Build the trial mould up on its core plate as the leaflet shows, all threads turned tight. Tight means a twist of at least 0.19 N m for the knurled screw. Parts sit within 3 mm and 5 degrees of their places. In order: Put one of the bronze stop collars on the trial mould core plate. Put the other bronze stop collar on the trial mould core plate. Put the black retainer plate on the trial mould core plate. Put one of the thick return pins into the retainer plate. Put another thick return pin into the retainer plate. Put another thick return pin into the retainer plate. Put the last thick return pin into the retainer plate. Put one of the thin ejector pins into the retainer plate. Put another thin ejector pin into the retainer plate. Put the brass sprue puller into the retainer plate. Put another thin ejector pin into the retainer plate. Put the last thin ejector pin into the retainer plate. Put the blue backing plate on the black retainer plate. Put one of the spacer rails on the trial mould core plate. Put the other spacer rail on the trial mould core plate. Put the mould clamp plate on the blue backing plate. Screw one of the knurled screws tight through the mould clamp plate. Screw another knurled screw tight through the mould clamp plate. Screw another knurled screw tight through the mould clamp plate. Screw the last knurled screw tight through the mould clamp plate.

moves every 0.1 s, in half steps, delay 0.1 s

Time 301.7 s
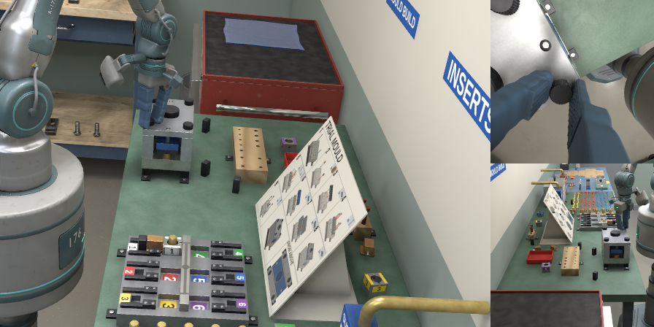C529 R458708662494600494426491433024e423569619

R496498513501620501500
R498498513503620500500
R503498514503622500500
R504498513503622500500
R508496511501622499500
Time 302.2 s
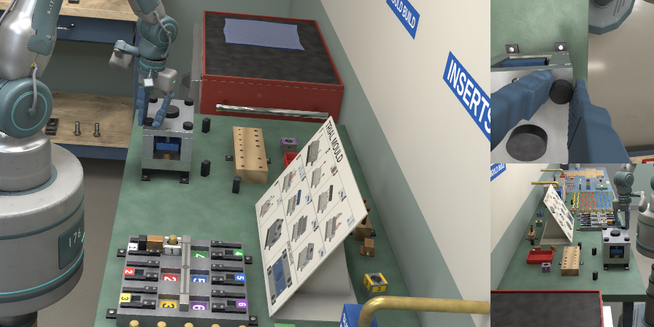C529 R457708665492600503408491538024e424569618

R510496510501622499500
R513496507501620499500
R513496504501620499500
R514496500501622499500
R514496497501620499500
